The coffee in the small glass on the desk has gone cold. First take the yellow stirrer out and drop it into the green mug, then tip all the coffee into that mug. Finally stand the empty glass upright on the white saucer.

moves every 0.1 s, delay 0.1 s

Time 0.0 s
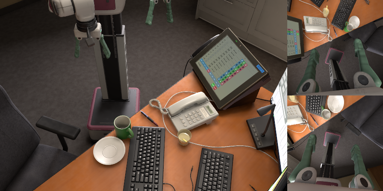C549 R453663443500600500400500502100e418627488 L517658487498592460420474446100e558613553

hold
R500502500 L500502500
R500506500e500507500 L500506500e500507500
R500513500e500513500 L500513500e499513501
R500519500e500519500 L500518500e499518501
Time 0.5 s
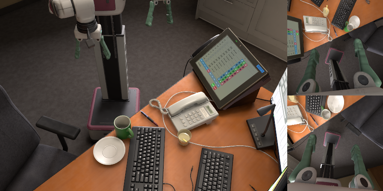C549 R453666443500600500400500502100e417629488 L517660487498592460420474446100e558614553

R500523500e499526498 L500523500e501523499
R499526500e498530497 L500526500e503525498
R499523500e499526498 L500523500e501523499
R500522500e500522500 L499522500e500522500
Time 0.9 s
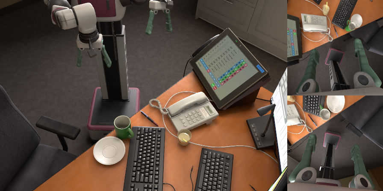C549 R453676443500600500400500502100e417640487 L517671487498592460420475446100e559624552

R500521501e500521500 L499520501e500521500
R500520501e500521500 L500520501e500520500
R500519501e500520500 L500519500e500520500
R500520500e500520500 L500519500e500520500
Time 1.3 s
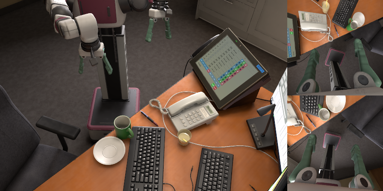C549 R453685443500600500400500502100e417649487 L517680487498592460420475446100e559633552

R500519500e500519500 L500519500e500519500
R499518500e500518500 L500518500e500518500
R499518500e500518500 L500518500e499518500
R500518500e500519500 L500518500e500519500
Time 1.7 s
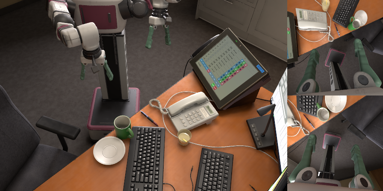C549 R453694443500600500400500502100e417658487 L517688487498592460420474446100e559642552

R500518500e500518500 L499518500e500518500
R500516500e500515501 L499516500e499516501
R500511501e502507503 L500511501e497513503
R500504501e501501503 L500505501
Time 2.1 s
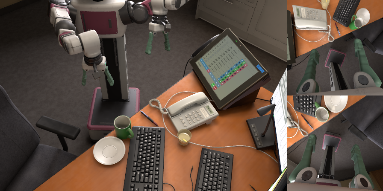C549 R453702443500600500400500502100e417666487 L517696487498592460420474446100e559650552

hold
hold
hold
hold
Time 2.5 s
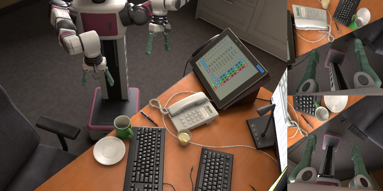C549 R453702443500600500400500502100e418666488 L517696488498592460420474446100e558651553

L500500499
L502499495498501500500
L506496488495502500500
L510493479492503499500
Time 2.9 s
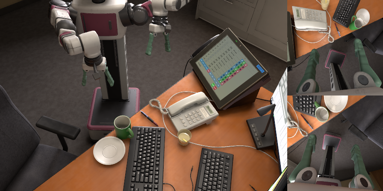C549 R453702443500600500400500502100e418666488 L517696486497591458419473447100e558652553

R500501499 L515491470489504498500
L520490463487505498500
L525489457485505497500e513534482
L530490453484504496500e511537477
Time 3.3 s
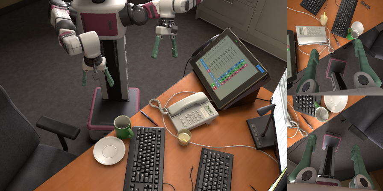C549 R453702443500600500400500502100e418666488 L525692472496583444415467458100e562659549

L534493449484502494500
L537499447485500493500
L538507447488499492500
L536516449492499491500
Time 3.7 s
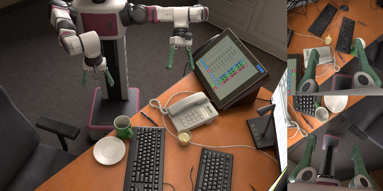C549 R453702443500600500400500502100e418666488 L541690450500569427411467468100e566677538

L532526451495498491500
L526535454499498490500
L518542458503499489500
L508548463506500489500
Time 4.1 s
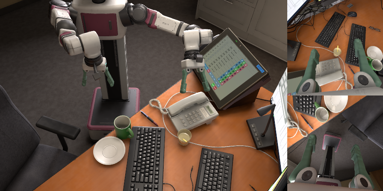C549 R453702443500600500400500502100e418666488 L554703429510566425408478468100e561695522

L499550469508502490500
L492549475509504490500
L487545480509504491500
L485539485509505492500
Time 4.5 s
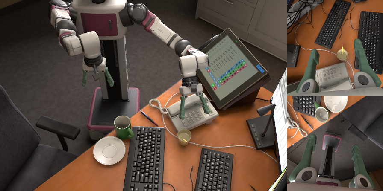C549 R453702443500600500400500502100e418666488 L553725416517573434404496471100e549707509

L485531489508505493500
L487523493506504495500
L491514497504502497500
L496506500502501499500
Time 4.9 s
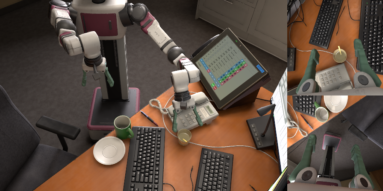C549 R453702443500600500400500502100e418666488 L547738411520578441403507477100e540712501

hold
L500500500
hold
L499500500500500500460
L500504499500500500460
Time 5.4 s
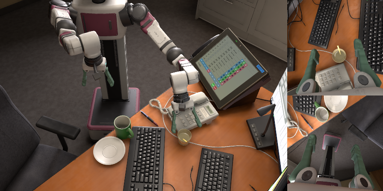C549 R453702443500600500400500502100e418666488 L547739411520579442403508478100e539713501

L501512497500500500460
L503522494
L504531492
R500500500 L503532492500500499460
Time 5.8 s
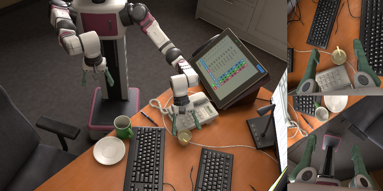C549 R453702443500600500400500502100e418666488 L548744410520579442403508478094e538714500

L502526495499500499460
L501518498499500500460
L501513501500500500460
L500507501500500500467
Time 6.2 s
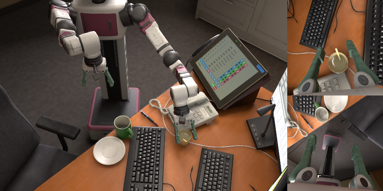C549 R453702443500600500400500502100e418666488 L549756407520579442403508478059e535717499

hold
L500500500
L500500500500500500468
hold
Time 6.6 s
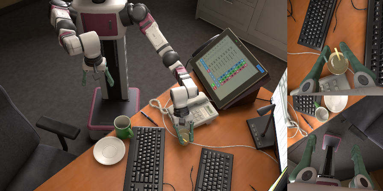C549 R453702443500600500400500502100e418666488 L549758407520579442403508478026e534718500

hold
hold
hold
hold
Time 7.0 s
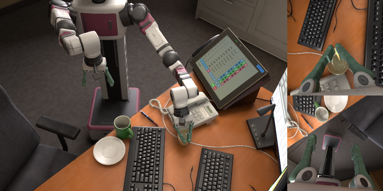C549 R453702443500600500400500502100e418666488 L549758407520579442403508478004e534717499

hold
hold
hold
hold
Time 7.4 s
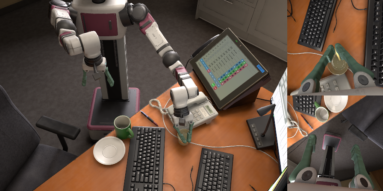C549 R453702443500600500400500502100e418666488 L549758407520579442403508478003e534717499

hold
hold
R493497494498502499500 L499491499
R486493488497504498500 L498481497
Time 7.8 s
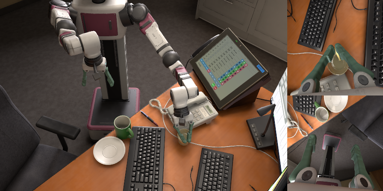C549 R453702443500600500400500502100e418666488 L549758407520579442403508478003e534717499

R478490483496506497500 L496470495
R474488480495507497500 L493462494
R473488480494507497500 L485460496499503500500
R473488481494507497500 L476463500498507501500
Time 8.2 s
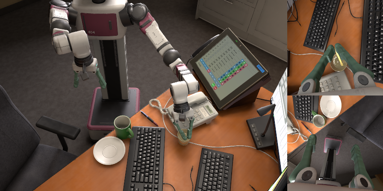C549 R444698436504600494401504510100e411664487 L547746405520579442403508478003e535712497

R472489481494507497500 L464474506496511502500
R471488482494507497500 L454485511496515503500
R471487483494507498500 L450491514496516503500
R471488484494506498500 L449493515495516503500
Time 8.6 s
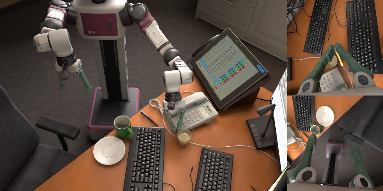C549 R432693427508599485403511520100e403663485 L532734407509576435400505493003e535714498

R475490488495505498500 L448494515495517503500
R481493491497504499500 L448494515496517503500
R490497495498503500500 L449495515496516503500
L449496515496516504500
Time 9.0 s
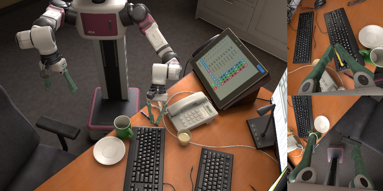C549 R421689422509597478405515527100e396661485 L510730414490571430401503517003e534721501

L449498515496516503500
L449500516496515503500
L452502515496513503500
L457502513496512502500
